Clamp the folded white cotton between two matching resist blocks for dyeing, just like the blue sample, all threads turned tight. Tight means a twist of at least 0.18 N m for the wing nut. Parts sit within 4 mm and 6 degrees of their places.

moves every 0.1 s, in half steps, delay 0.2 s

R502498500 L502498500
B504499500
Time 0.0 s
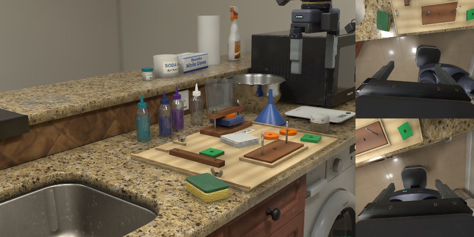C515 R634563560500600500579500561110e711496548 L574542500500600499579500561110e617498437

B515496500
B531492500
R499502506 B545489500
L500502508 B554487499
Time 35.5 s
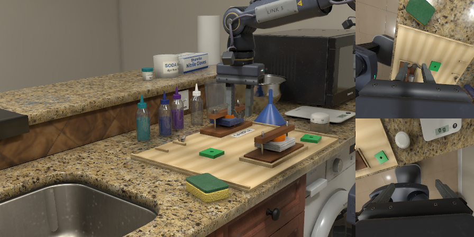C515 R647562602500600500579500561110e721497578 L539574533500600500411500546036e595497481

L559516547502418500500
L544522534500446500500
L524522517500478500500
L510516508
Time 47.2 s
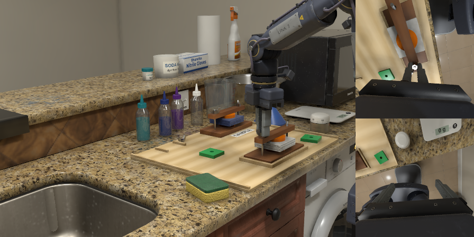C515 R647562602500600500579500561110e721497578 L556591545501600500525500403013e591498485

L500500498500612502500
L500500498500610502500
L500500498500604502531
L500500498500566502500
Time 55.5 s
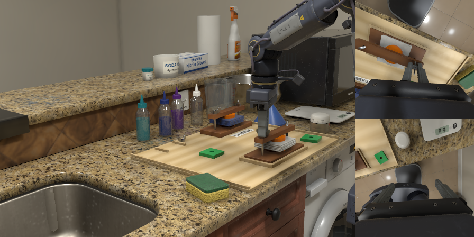C515 R647562602500600500579500561110e721497578 L556592545500600500442500418014e592498485

hold
hold
hold
hold
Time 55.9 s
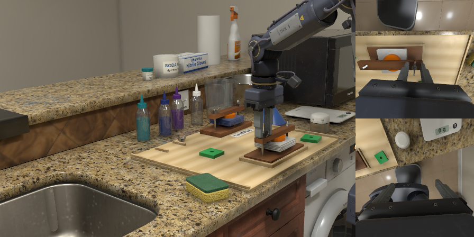C515 R647562602500600500579500561110e721498578 L556592545500600500427500432043e592498485

hold
L502498500500458500500
L502498500500414500500
L502498500500390500500
L502500500500390500500
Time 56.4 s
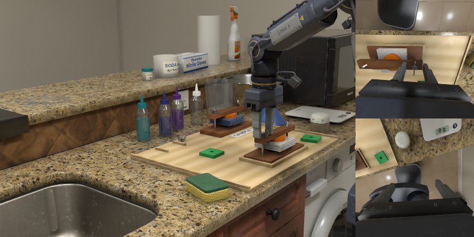C515 R647562602500600500579500561110e721497578 L556592545500600500441500419044e592498485

L502500500500390500500
L502500498500390500500
L502498498500390500500
L502498500500388500500
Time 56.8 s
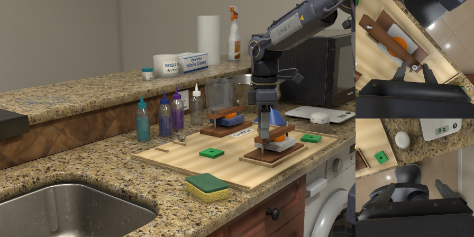C515 R647562602500600500579500561110e721497578 L556592545500600500505500400044e592498485

L502498500502390500500
L502498498502390500500
L502498498500390500500
L502498500500390498500
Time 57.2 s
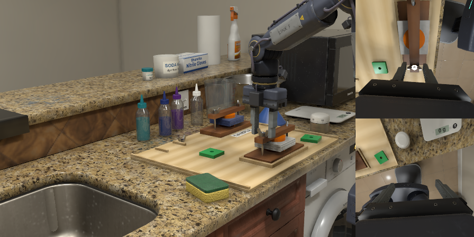C515 R647562602500600500579500561110e721497578 L556592545500600500580500441044e592498485

L500500500500390498500
L502500500500390500500
L502498500500390500500
L502498498500390500500
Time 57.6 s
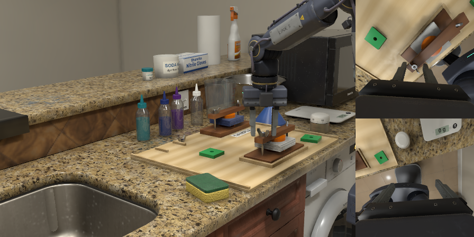C515 R647562602500600500579500561110e721497578 L556592545500600500599500514044e592498486

L502498498502390500500
L502500500502388500500
L502498500500388500500
L502498500500388498500
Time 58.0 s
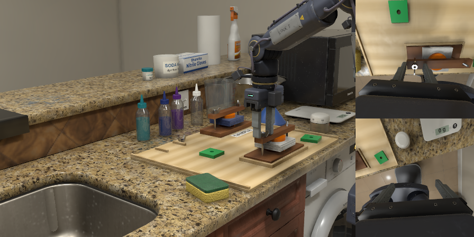C515 R647562602500600500579500561110e721497578 L556592545500600500568500573044e592498485

L502498498500388500500
L502500498500388500500
L502500498500388500500
L502498500502390500500
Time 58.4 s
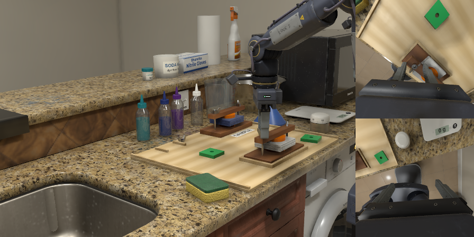C515 R647562602500600500579500561110e721497578 L556592545500600500486500599044e592498486

L502498500502390500500
L502498500502390500500
L502500500500388500500
L502500500500388500494
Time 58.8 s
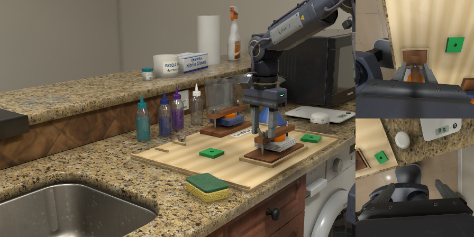C515 R647562602500600500579500561110e721497578 L556592545500600500427500568044e592497485

L502498498500388498500
L502498498500396500500
L500498500500432500500
L502500500500472500500
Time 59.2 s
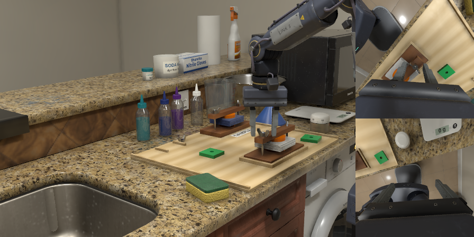C515 R647562602500600500579500561110e721497578 L556592545500600500401500487044e592497486

hold
hold
L502498498500500500460
hold
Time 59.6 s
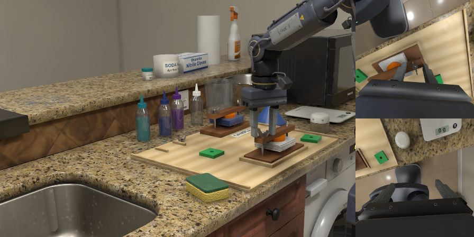C515 R647562602500600500579500561110e721497578 L556592546500600500406500467038e592497486

hold
hold
hold
hold
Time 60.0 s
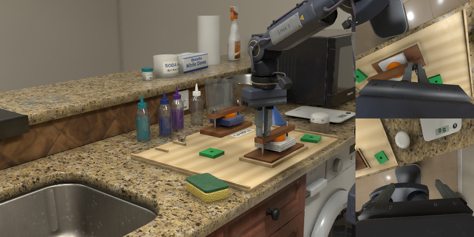C515 R647562602500600500579500561110e721497578 L556592545500600500406500466013e592497486

hold
L502498500500544502500
L502498500500588502500
L502498500500608500500
L504498499500610500500
L504498499500610500500
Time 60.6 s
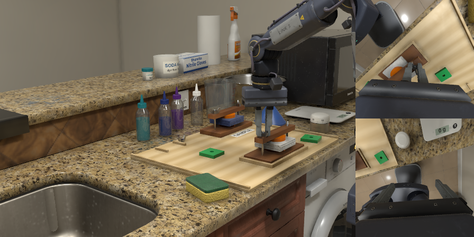C515 R647562602500600500579500561110e721498578 L556592545500600500400500505013e592497486

L504498499500612500500
L504500499500612500500
L504500499500612500500
L503498497500610500500
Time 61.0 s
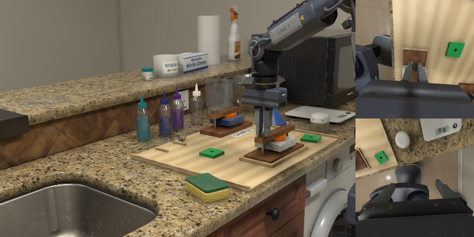C515 R647562602500600500579500561110e721497578 L556592545500600500440500580013e592497486

L503498497500610500500
L503500497500612500500
L503500497500610500500
L503500497500610500500
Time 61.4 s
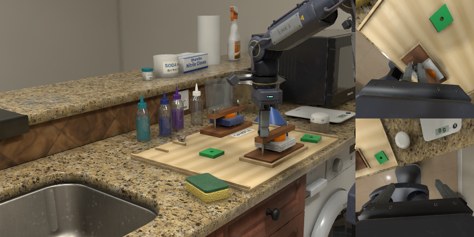C515 R647562602500600500579500561110e721498578 L556592545500600500505500600013e592498485

L503500497500610500500
L503500497500610500500
L503500497500610500500
L502500498500610500500
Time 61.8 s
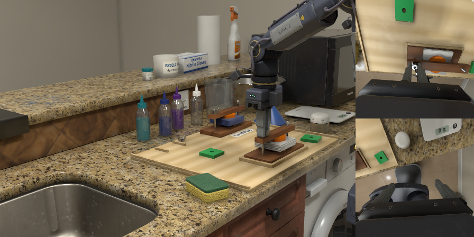C515 R647562602500600500579500561110e721497578 L556592546500600500580500560013e592498485

L502500498500612500500
L502500498500610500500
L501500496500612500500
L501500496500610502500
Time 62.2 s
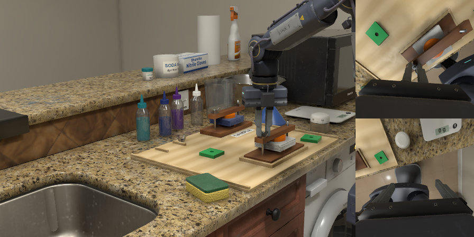C515 R647562602500600500579500561110e721497578 L556592546500600500599500486013e592498485

L501500496500612502500
L502500498500610502500
L502500498498612502500
L502500498500612502500
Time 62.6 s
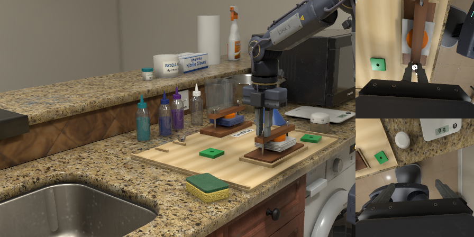C515 R647562602500600500579500561110e721497578 L556592546500600500561500421013e592498485

L502500498500610500500
L502500498500610500500
L502500498500610502500
L502500498500612502500
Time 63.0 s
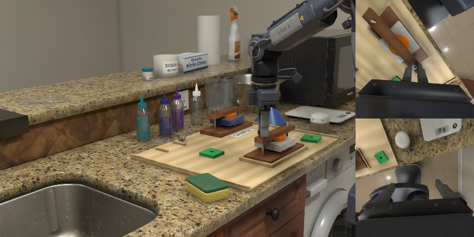C515 R647562602500600500579500561110e721497578 L556592546500600500487500401013e591498485

L502500498500604502531
L502500498500568500500
hold
L500498500500504500500
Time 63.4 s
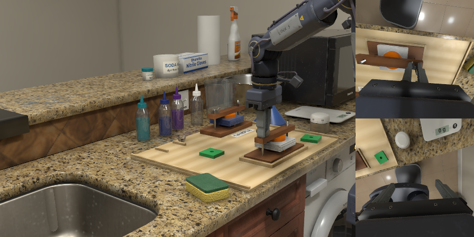C515 R647562602500600500579500561110e721497578 L556592545500600500428500431020e591498485

hold
L502498500
hold
hold
hold
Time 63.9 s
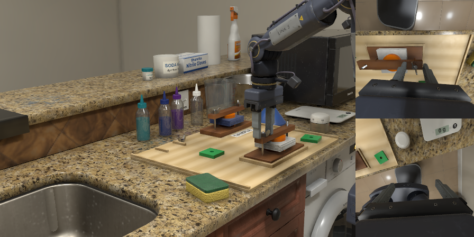C515 R647562602500600500579500561110e721498578 L556592545500600500427500432044e591498485

L502498500500456500500
L502498500500412500500
L502498498500390500500
L502500498500388500500
L502500498500388500500
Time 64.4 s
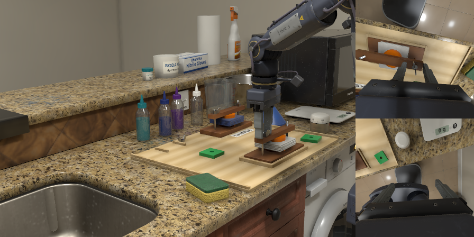C515 R647562602500600500579500561110e721497578 L556592546500600500459500409044e591498485

L502498500500386500500
L502498500500390500500
L502498500500390500500
L502500498500386500500
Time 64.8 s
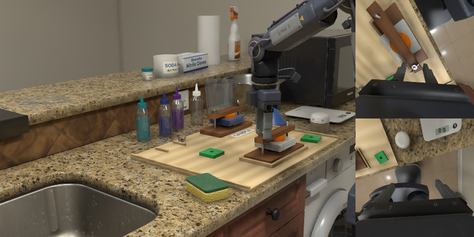C515 R647562602500600500579500561110e721497578 L556592545500600500527500404044e592498485

L502500498502388500500
L502498500502386500500
L502498500500388500500
L502498500500390498500
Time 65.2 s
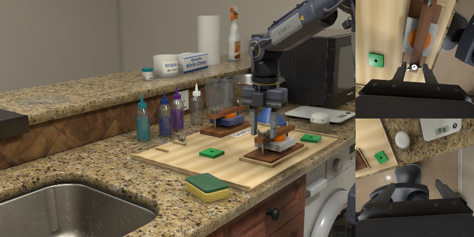C515 R647562602500600500579500561110e721497578 L556592545500600500592500461044e592498485

L502498498500388498494
L502498498500388500500
L502500500500392500500
L502500500500432500500
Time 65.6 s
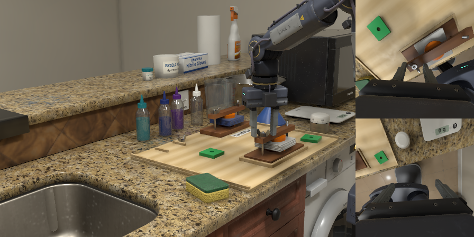C515 R647562602500600500579500561110e721497578 L556592545500600500596500528044e592498485

L502498500500472500500
hold
L502498498502500500462
hold
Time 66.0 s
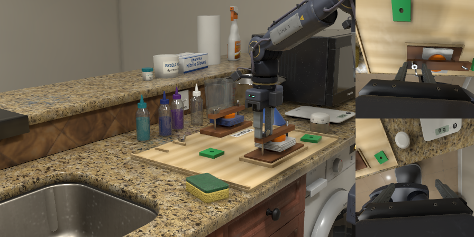C515 R647562602500600500579500561110e721497578 L556592546500600500570500572038e592498486

hold
hold
hold
hold
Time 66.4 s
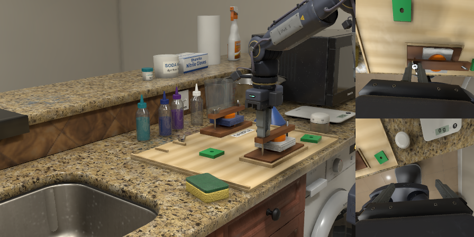C515 R647562602500600500579500561110e721497578 L556592545500600500570500572013e592498485

L502500500500544500500
L500500498500590502500
L500500498500612502500
L500500498500612502500
L500500500498610502500
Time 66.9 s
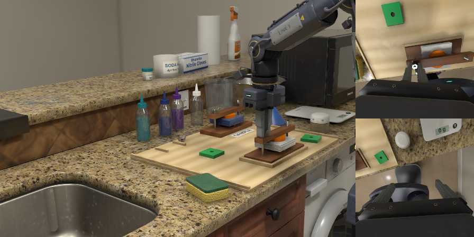C515 R647562602500600500579500561110e721497578 L556592545500600500588499548013e592498485

L500500500500614502500
L500500500500612502500
L500500500500612502500
L500500500500610502500
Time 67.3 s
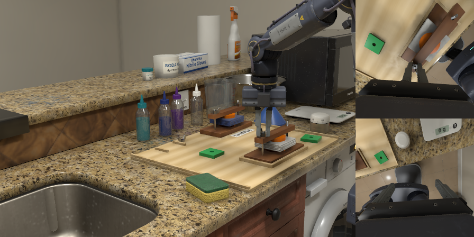C515 R647562602500600500579500561110e721497578 L556592545500600500596500471013e592498486

L500500500500614502500
L500500500500610502500
L500500502500614502500
L500500502500614502500
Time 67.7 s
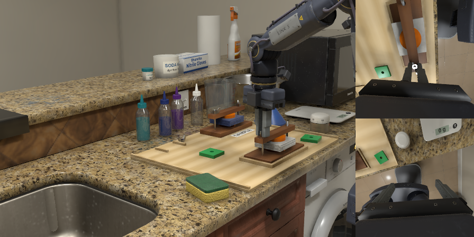C515 R647562602500600500579500561110e721497578 L555592545501600500538499408013e591498486

L500500502500606502519
L500500502502568502500
L500500500502526502500
hold
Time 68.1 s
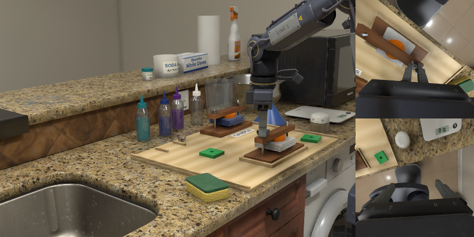C515 R647562602500600500579500561110e721497578 L555592546500600499471500404013e591498486

hold
L502498500500500500500
hold
hold
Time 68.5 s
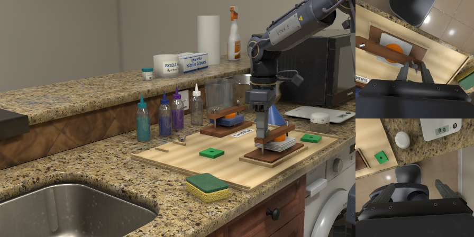C515 R647562602500600500579500561110e721498578 L555592546500600500460500408032e591498486

L502476498
L498454500500498500497
L476442521500488500500
L450452545500476500500e464508532
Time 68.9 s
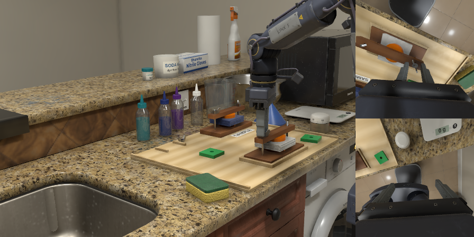C515 R647562602500600500579500561110e721497578 L555588546500600500460500408032e592498484

L430470564500460500500
L417488573500446500500
L416498577500440500500
L414500577500438502500
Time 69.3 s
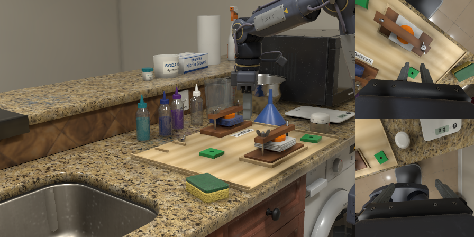C515 R647562602500600500579500561110e721498578 L542581558501600500485500401029e582500494

L414500577500438502500
L414502577500438502500
L414508577500438502500
L418516575500440502500
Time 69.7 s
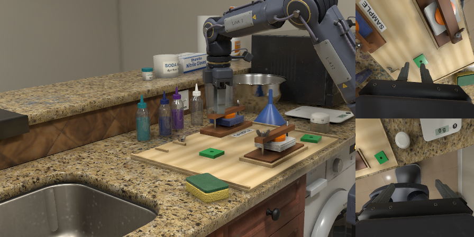C515 R647562602500600500579500561110e721498578 L524581574501600500529499404029e570508513

L421530570502440502500
L426546567502442502500
L441566551500452502500
L462574535500466502500
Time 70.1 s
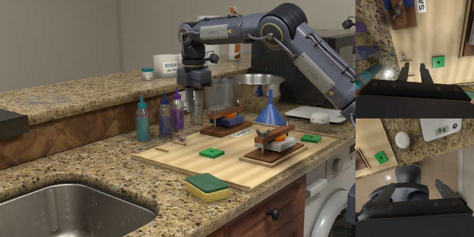C515 R647562602500600500579500561110e721498578 L509586588500600500563500422029e563519527

L481564516502482502500
L493544506
L500520498
L502506500500500500500
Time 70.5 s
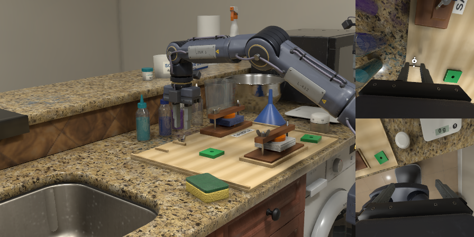C515 R647562602500600500579500561110e721498578 L502601594500600500578500437029e556533538

hold
hold
hold
L502498498
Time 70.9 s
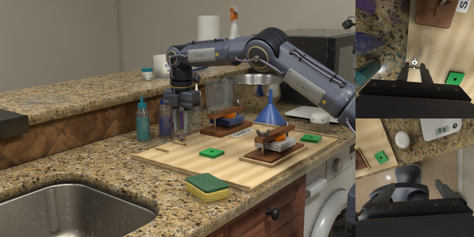C515 R647562602500600500579500561110e721498578 L502602594500600500578500437029e556533538

hold
L502506498
L500522498500498500500
L500532498
L502532500500498500500
L502526500500498500471
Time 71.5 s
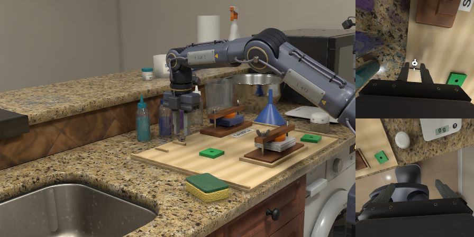C515 R647562602500600500579500561110e721498578 L502605594500600500578500438029e556534538

L502516498
L502506498
hold
hold
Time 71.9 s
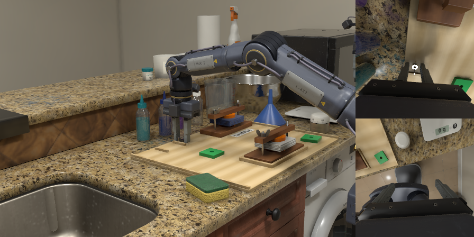C515 R647562602500600500579500561110e721498578 L502610594501600500579499439029e555536539

hold
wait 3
L502478500
L504454499500498502500
L509422496500484502500
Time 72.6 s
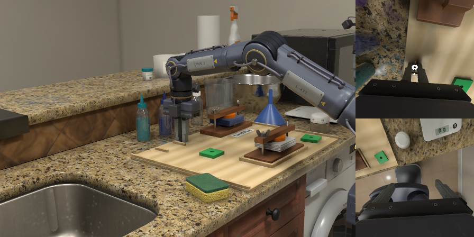C515 R647562602500600500579500561110e721498578 L502610594501600500579499439014e555535539

L519406492500466500500
L532404489500440500500
L544416487500418498500
L556428484500406498500
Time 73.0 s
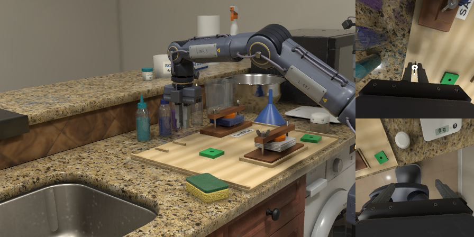C515 R647562602500600500579500561110e721498578 L503596594500600500586500448014e558530537

L567440480502402500500
L575454476500404500500
L579464475500404498500
L581474477500404498500
